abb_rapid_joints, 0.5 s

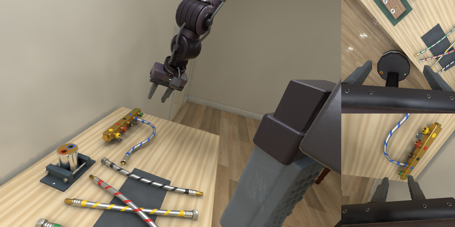R joints -9 118 -38 114 -40 -17 38, 311 -591 177, 10 -43 -90, 94 -24 22, 40. L joints 134 -8 -140 86 -35 46 -172, 511 -28 321, 0 0 -100, 0 -100 0, 110. Torso joints 856. Camera 573 -71 413, -48 -75 -45, -87 46 16
T_ROB_R: MoveAbsJ [-9.5,118.3,-37.6,114.0,-39.8,-16.9,38.2], vmax, fine, tool0;
T_ROB_R: g_MoveTo 40.0;
T_ROB_L: MoveAbsJ [133.7,-8.1,-139.6,85.9,-35.0,46.4,-172.1], vmax, fine, tool0;
T_ROB_L: g_MoveTo 110.0;
Set_torso [856.2];

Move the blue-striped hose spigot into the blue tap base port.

T_ROB_R: MoveAbsJ [-19.5,118.5,-47.9,111.7,-9.4,-27.9,-0.2], vmax, fine, tool0;
T_ROB_L: MoveAbsJ [133.5,-8.1,-139.6,85.9,-35.0,46.3,-172.1], vmax, fine, tool0;
Set_torso [857.4];
